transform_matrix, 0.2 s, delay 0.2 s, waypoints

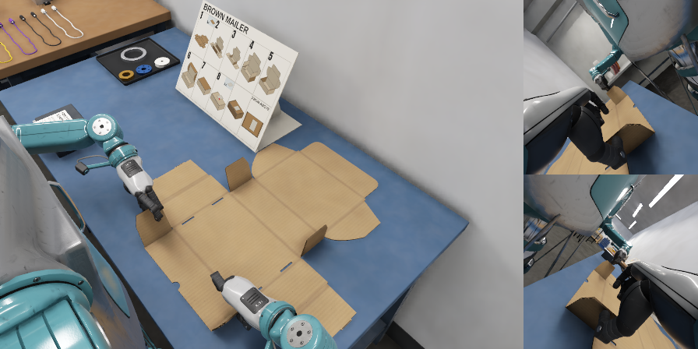R 293 -131 874, -1 44 -90, -2 90 44, 31, tips 15 16 108, 15 81 111, 6 44 75. L 287 144 874, 1 -44 -90, -2 90 -44, 32, tips 15 -16 109, 15 -81 111, 6 -44 75. Base. Camera 120 -423 1597, 45 51 -73, 76 -65 0
right matrix: -1.000 -0.020 -0.008 0.293 -0.021 0.896 0.444 -0.131 -0.001 0.444 -0.896 0.874; gripper: 0.031; thumb: 0.015 0.016 0.108; index: 0.015 0.081 0.111; middle: 0.006 0.044 0.075
left matrix: -1.000 -0.018 0.012 0.287 -0.021 0.896 -0.443 0.144 -0.003 -0.443 -0.896 0.874; gripper: 0.032; thumb: 0.015 -0.016 0.109; index: 0.015 -0.081 0.111; middle: 0.006 -0.044 0.075
base: 0.000 0.000 0.000

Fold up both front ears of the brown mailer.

right matrix: -1.000 -0.014 -0.003 0.292 -0.014 0.900 0.435 -0.084 -0.003 0.435 -0.901 0.878; gripper: 0.032; thumb: 0.015 0.015 0.110; middle: 0.006 0.044 0.074
left matrix: -1.000 -0.017 0.011 0.288 -0.020 0.899 -0.438 0.097 -0.002 -0.438 -0.899 0.878; thumb: 0.016 -0.016 0.110
